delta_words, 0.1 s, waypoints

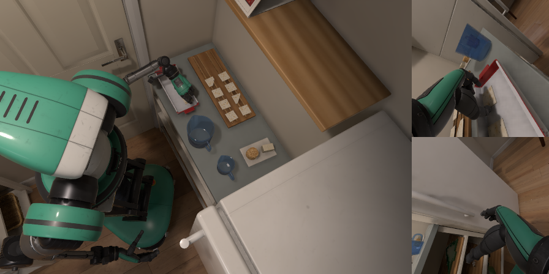R -163 1323 5, 74 11 66, 59 36 -72, 96, tips 15 -12 123, 21 106 124, 4 106 125, -13 107 122, -28 104 102. L -7 1220 699, 41 91 1, -47 20 86, 36, tips 15 -11 124, 15 -81 125, 6 -44 71, -10 -41 63, -21 -40 57. Base. Camera 2089, 7 93 37, 100 -7 0

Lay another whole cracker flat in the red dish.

R up 1 away 1 tipaway 0 L right 9 up 5 near 15 tipnear 7 tipright 4 open 2t500501500i500498500m500500503r500500502l500500502 B500500500
